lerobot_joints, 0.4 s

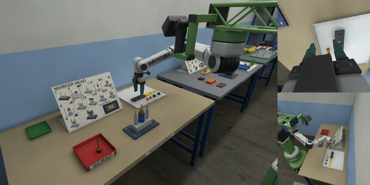R joints 26 92 -109 103 88 -71 -23, 849 145 926, 0 0 -100, 99 16 0, 58. Torso joints 460. Base. Camera -83 773 1484, 74 -50 -45, -56 -83 0
{"j1.pos": 26.5, "j2.pos": 91.6, "j3.pos": -109.1, "j4.pos": 102.8, "j5.pos": 87.5, "j6.pos": -71.0, "j7.pos": -22.5, "grip.pos": 62, "t1.pos": 460.4, "forward.pos": 0.0, "left.pos": 0.0, "turn_left.pos": 0.0}

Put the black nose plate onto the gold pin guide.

{"j1.pos": 23.6, "j2.pos": 85.2, "j3.pos": -111.3, "j4.pos": 83.5, "j5.pos": 87.3, "j6.pos": -68.3, "j7.pos": -37.6, "grip.pos": 62, "t1.pos": 463.6, "forward.pos": 0.0, "left.pos": -0.1, "turn_left.pos": 0.0}
